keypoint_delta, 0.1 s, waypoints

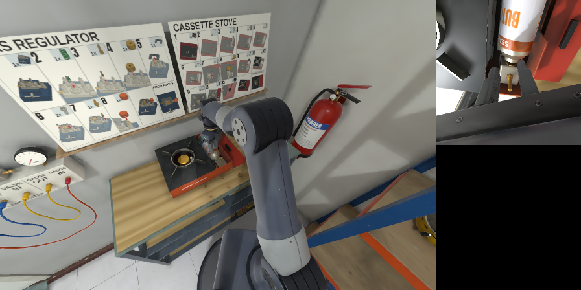R -20 560 482, 6 99 -9, 57 4 82, 28. Base. Camera 1497, 0 75 66, 100 0 0

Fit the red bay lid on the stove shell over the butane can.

R554517538489501509504499496 B500500500
